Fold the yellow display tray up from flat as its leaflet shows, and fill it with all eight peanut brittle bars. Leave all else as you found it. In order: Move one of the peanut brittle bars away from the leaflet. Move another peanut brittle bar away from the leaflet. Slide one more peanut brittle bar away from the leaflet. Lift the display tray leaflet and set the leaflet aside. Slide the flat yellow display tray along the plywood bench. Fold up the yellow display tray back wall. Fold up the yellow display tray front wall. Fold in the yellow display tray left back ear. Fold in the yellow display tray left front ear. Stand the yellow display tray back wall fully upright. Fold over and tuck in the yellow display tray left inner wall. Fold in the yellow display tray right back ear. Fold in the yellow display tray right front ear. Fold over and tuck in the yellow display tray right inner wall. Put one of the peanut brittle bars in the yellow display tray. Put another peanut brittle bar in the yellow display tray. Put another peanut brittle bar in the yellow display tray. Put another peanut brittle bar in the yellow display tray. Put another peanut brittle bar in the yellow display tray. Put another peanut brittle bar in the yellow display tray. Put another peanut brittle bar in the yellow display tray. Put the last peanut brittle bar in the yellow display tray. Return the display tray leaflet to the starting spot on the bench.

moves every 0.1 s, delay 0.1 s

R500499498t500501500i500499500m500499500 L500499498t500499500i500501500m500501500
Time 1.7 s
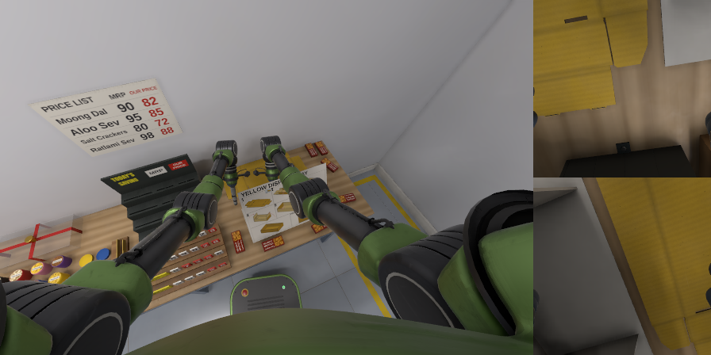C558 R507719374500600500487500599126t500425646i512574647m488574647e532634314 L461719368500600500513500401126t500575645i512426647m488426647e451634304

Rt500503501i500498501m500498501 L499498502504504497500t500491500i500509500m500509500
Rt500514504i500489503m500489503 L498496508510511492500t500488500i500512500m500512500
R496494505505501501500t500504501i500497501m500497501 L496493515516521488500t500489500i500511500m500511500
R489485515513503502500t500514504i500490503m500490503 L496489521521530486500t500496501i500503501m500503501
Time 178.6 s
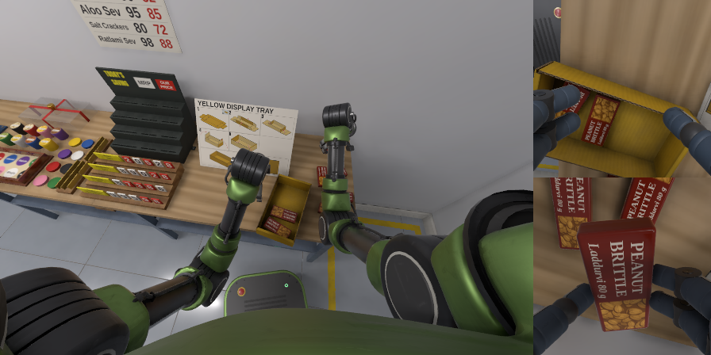C558 R567663386494598517408501462040t500471645i512528647m488528647e554650297 L493654335500600500508500600063t500541645i512460647m488460646e458656262

R446503443499470500500
R446505444499470500500
R446507444499470500500
R447509444499471501500
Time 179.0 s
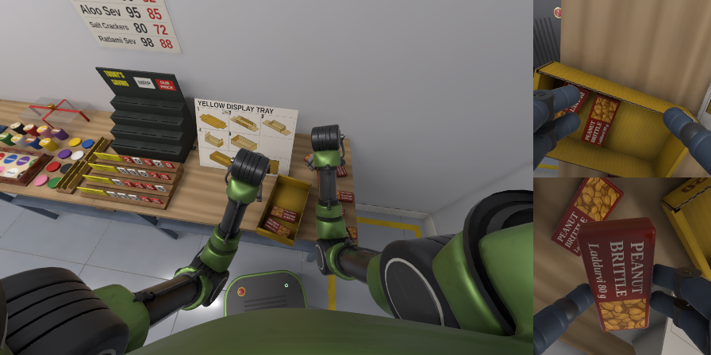C558 R549664367489599513426501433040t500471645i512528647m488528647e551657279 L493654335500600500508500600063t500541645i512460647m488460646e458656263

R447511444500471501500
R448512446500471501500
R454511452500474501500
R462510460499479501500
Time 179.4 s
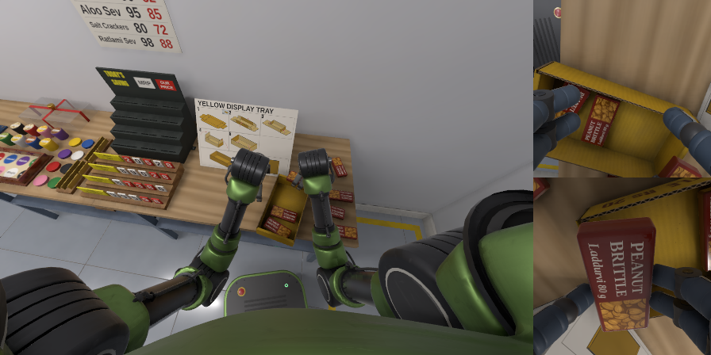C558 R532668349486599509452501412040t500471645i512528647m488528647e552660261 L493654335500600500508500600063t500541645i512460647m488460646e458656263

R475507474499487501500
hold
hold
R499500498500499500500
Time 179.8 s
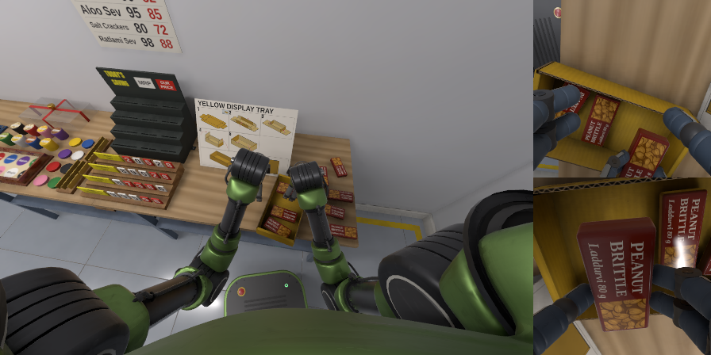C558 R524670341484599506465500406040t500471645i512528647m488528647e554660253 L493654336500600500508500600063t500541645i512460647m488460646e458656263

hold
hold
R499511499
R499523500
R500534500
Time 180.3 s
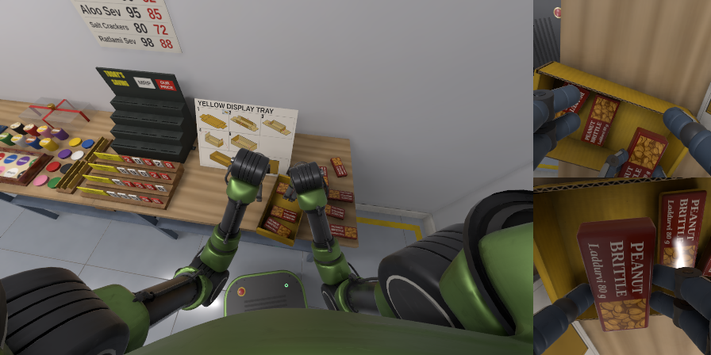C558 R524671341484599506466500406040t500471645i512528647m488528647e555660252 L493654336500600500508500600063t500541645i512460647m488460646e458656263

R500538499
R500536499
R500532499
R500526499
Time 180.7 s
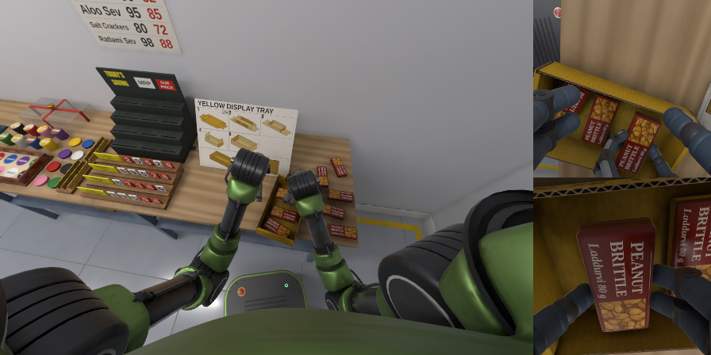C558 R524681341484599506466500406040t500471645i512528647m488528647e557660247 L493654335500600500508500600063t500541645i512460647m488460646e458656263

R500521499
R500513498
hold
hold
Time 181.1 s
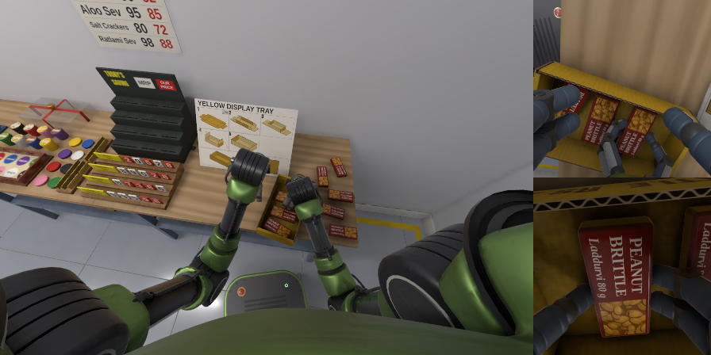C558 R524690341484599506466500406040t500471645i512528647m488527646e558660244 L493654336500600500508500600063t500541645i512460647m488460646e458656263

hold
R499502499t500510498i500492498m500492499
R499500499t500503500i500497500m500497500
R499486499t500499500i500501500m500501500
